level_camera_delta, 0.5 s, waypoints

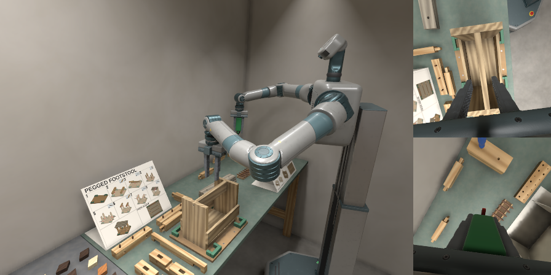R 251 514 1768, 0 100 0, 98 0 -20, 42. L 30 516 1012, 0 100 -1, 80 -1 -59, 45. Base. Camera 823, 0 31 95, 100 -1 0

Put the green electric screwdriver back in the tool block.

R581561685501543500490 L500501500500500500500 B500500500
